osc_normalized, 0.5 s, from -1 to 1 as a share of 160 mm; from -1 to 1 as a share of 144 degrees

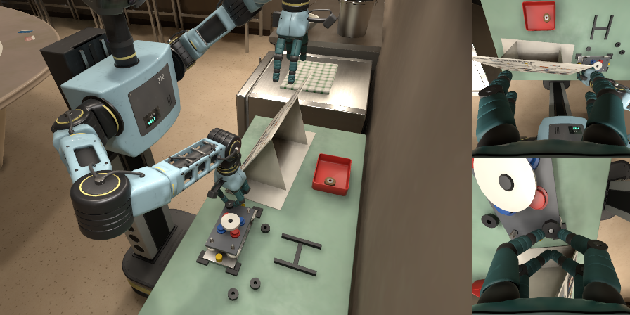R 391 -91 61, 2 11 -99, -99 16 0, 16, tips 18 -16 130, 19 16 130, -19 5 127, -19 -5 128. L 491 90 401, 0 0 -100, 0 -100 0, 112, tips 19 66 131, 19 -66 131, -19 -66 131, -19 66 131. Base. Camera 640 -609 729, -30 68 -67, 93 37 -5

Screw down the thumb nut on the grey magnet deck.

[-0.012, -0.016, 0.047, 0.000, -0.001, 0.027, 0.50, -0.003, -0.190, 0.074, 0.006, 0.256, 0.120, 0.000, 0.224, 0.119, 0.000, -0.235, 0.123, 0.000, -0.004, 0.000, 0.000, 0.000, 0.000, -1.00, 0.000, 0.000, 0.000, 0.000, 0.000, 0.000, 0.000, 0.000, 0.000, 0.000, 0.000, 0.000, 0.000, 0.000, 0.000]
